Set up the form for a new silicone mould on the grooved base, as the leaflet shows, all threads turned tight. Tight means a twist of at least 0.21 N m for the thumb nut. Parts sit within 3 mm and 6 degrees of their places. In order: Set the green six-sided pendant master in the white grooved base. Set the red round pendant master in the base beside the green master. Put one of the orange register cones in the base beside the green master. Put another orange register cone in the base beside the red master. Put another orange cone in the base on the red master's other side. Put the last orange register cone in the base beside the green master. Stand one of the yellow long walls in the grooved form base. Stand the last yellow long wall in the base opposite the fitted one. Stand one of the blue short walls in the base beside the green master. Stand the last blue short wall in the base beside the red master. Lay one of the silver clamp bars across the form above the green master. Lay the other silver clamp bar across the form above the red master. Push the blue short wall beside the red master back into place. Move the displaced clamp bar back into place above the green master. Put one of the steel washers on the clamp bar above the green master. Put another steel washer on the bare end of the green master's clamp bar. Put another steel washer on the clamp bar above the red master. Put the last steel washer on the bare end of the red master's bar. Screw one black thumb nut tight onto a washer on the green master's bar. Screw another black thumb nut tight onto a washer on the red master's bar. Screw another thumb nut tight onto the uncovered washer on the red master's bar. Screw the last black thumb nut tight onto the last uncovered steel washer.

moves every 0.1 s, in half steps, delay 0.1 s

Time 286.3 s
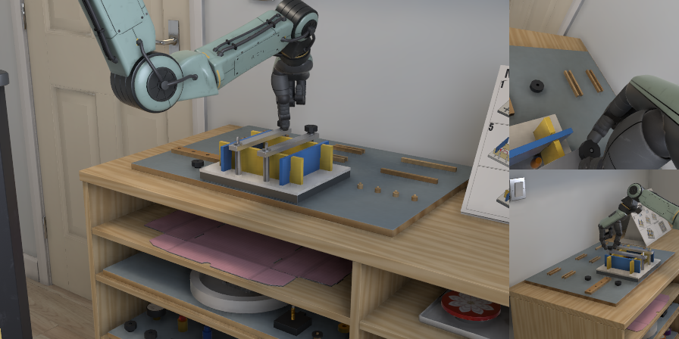C518 R519593633500600499509501600008t517536649i521574650m509553577r487550569e456556549

R502500501500538500500t508528491m500501499r500501499
R504500499500538500500
R504500499501538498500
R503500499501538498500
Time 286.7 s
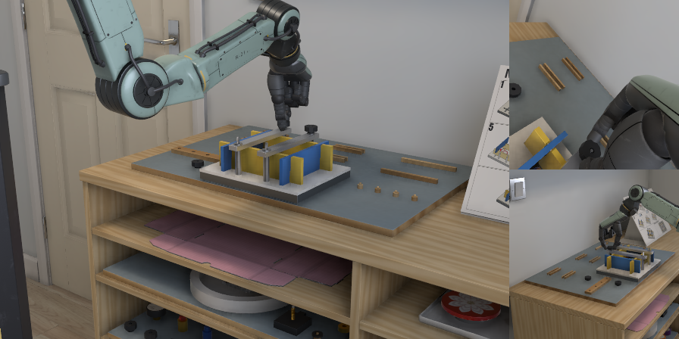C518 R519593633500600500537500593009t516536649i521574650m509554576r487551567e451558547

R503500499500538500500
R504500499500538500500
R504500499499532497500t511528491
R503500499499520497500
